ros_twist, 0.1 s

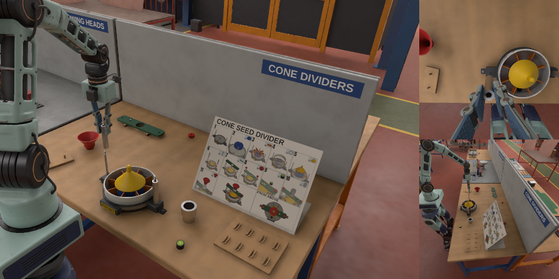R 424 177 1091, 0 1 -100, 26 -97 -1, 19. Base. Camera -275 -724 1714, 72 46 -52, 56 -83 5

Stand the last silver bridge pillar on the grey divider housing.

twist: {linear: {x: -0.031, y: -0.006, z: -0.026}, angular: {x: 0.00, y: 0.00, z: 0.00}}
gripper: {position: 0.010}
cmd_vel: {linear: {x: 0.000, y: 0.000}, angular: {z: 0.00}}
